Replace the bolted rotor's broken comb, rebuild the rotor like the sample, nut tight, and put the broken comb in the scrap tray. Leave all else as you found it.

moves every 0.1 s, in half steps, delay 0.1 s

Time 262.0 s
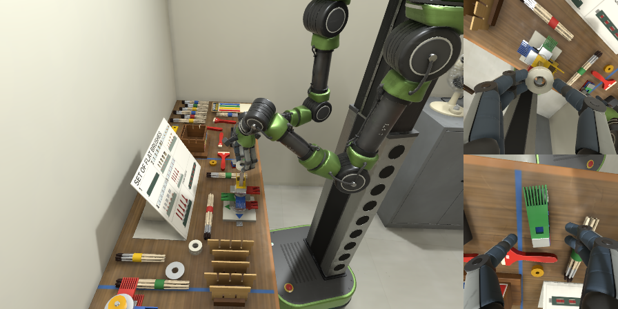C536 R524686505500600500518500402073t500455645i512544647m488545647e607627519 L520638432500600500453500588038t500527645i512472646m488473646e602628407

Rt500512500i500488500m500488500 L464452460500512500500
Rt500501500i500499500m500499500 L445496440500518500500
Rt500509499i500493499m500493499 L431536423499524502500
Rt500503500i500497500m500496500 L422564412499528502500
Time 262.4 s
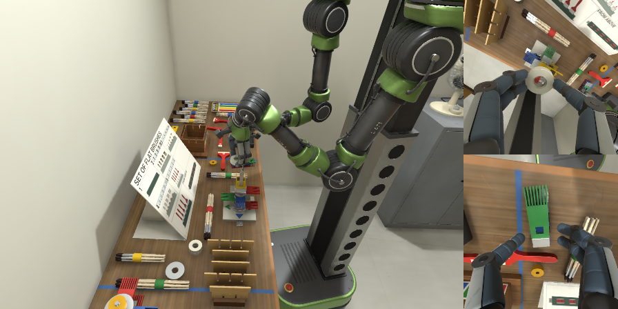C536 R524686505500600500518500402053t500465645i512535647m488535647e607627519 L513632425500600500459500591038t500527645i512472646m488473646e592626406

R500490479500488500500t500504500i500495500m500495500 L418582405501530502500
R497472445500470500500t500505500i500496500m500496500 L414594402501530502500
R496452407499448502500t500516496i500488498m500488498 L414600402501530502500
R494438377499432502500t500504500i500497500m500497500 L416606402501532502500
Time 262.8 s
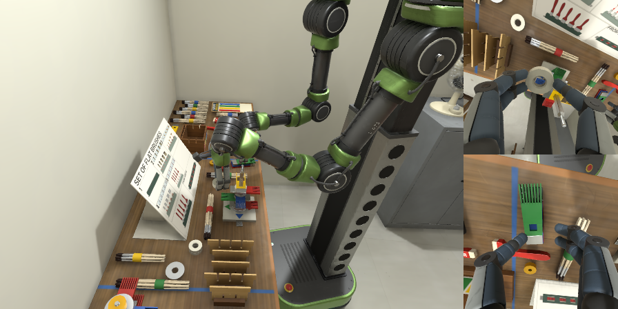C536 R523684500500600500527500404041t500471645i512529646m488530646e606627520 L498646409499600501476499597038t500527645i512472646m488473646e583623402

R496430359500422500500t500496501i500501501m500501501 L423610407499532502500
R495424346500416500500t500491502i500505501m500505501 L430614411499532502500
R495422340498412499500 L447616420498532501500
R496422338498410499500 L463618433496530499500
